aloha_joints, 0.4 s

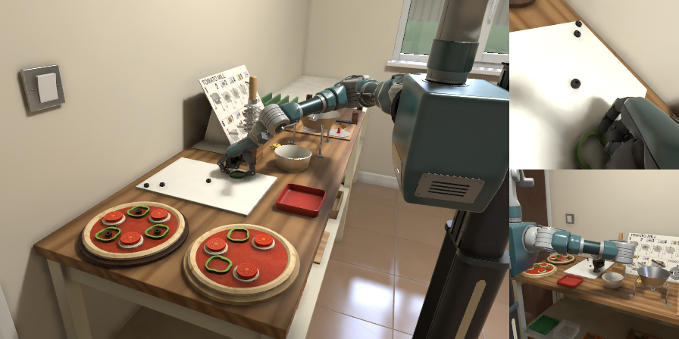R joints 62 71 -79 116 -135 54 -126, 519 -254 9, 1 0 -100, 100 5 1, 29, tips 16 17 107, 16 77 108, 7 44 74, -10 41 66, -21 39 59. Torso joints 681. Base. Camera 257 728 507, 18 -89 -42, -97 -22 4
[1.087, 1.241, -1.380, 2.022, -2.361, 0.949, -2.194, 0.30, 0.016, 0.017, 0.107, 0.016, 0.077, 0.108, 0.007, 0.044, 0.074, -0.010, 0.041, 0.066, -0.021, 0.039, 0.059, 0.681, 0.000, 0.000, 0.000]

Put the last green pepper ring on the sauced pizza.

[1.087, 1.241, -1.381, 2.021, -2.361, 0.949, -2.195, 0.14, 0.016, 0.020, 0.108, 0.017, 0.073, 0.107, 0.007, 0.044, 0.071, -0.010, 0.041, 0.063, -0.020, 0.039, 0.056, 0.681, 0.000, 0.000, 0.000]
